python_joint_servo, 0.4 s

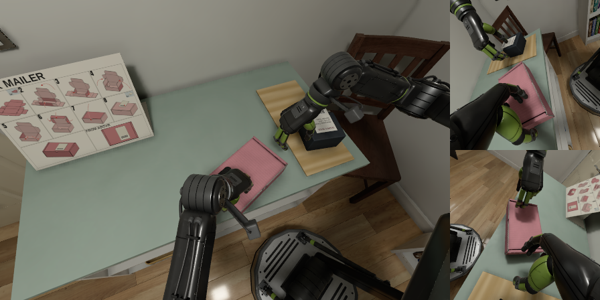R joints 51 41 -47 110 73 -91 -1, 423 -147 953, -23 -17 -96, 51 82 -27, 53, tips 15 13 125, 24 83 126, 6 81 126, -10 41 66, -21 39 60. L joints 55 39 -59 102 81 -76 -33, 439 103 916, 1 13 -99, -6 99 13, 65, tips 15 -10 124, 26 -91 126, 7 -89 126, -10 -40 66, -21 -39 59. Torso joints 451. Base. Camera 344 233 1471, 35 -35 -87, -71 -71 0
right.servo_j([0.895, 0.710, -0.816, 1.912, 1.271, -1.592, -0.015])
right.gripper.move(0.053)
right.move_thumb(0.015, 0.013, 0.125)
right.move_index(0.024, 0.083, 0.126)
right.move_middle(0.006, 0.081, 0.126)
right.move_ring(-0.010, 0.041, 0.066)
right.move_little(-0.021, 0.039, 0.060)
left.servo_j([0.968, 0.676, -1.036, 1.786, 1.407, -1.332, -0.582])
left.gripper.move(0.065)
left.move_thumb(0.015, -0.010, 0.124)
left.move_index(0.026, -0.091, 0.126)
left.move_middle(0.007, -0.089, 0.126)
left.move_ring(-0.010, -0.040, 0.066)
left.move_little(-0.021, -0.039, 0.059)
torso.move(0.451)
base.move(0.000, 0.000, 0.000)

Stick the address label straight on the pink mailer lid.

right.servo_j([0.928, 0.804, -0.753, 1.833, 1.298, -1.726, 0.338])
right.gripper.move(0.048)
right.move_thumb(0.015, 0.017, 0.124)
right.move_index(0.024, 0.078, 0.125)
right.move_middle(0.006, 0.078, 0.125)
right.move_ring(-0.010, 0.041, 0.065)
right.move_little(-0.021, 0.039, 0.059)
left.servo_j([1.001, 0.720, -0.991, 1.715, 1.521, -1.360, -0.704])
left.gripper.move(0.064)
left.move_thumb(0.015, -0.007, 0.124)
left.move_index(0.024, -0.087, 0.126)
left.move_middle(0.007, -0.087, 0.125)
left.move_ring(-0.010, -0.040, 0.067)
left.move_little(-0.021, -0.040, 0.059)
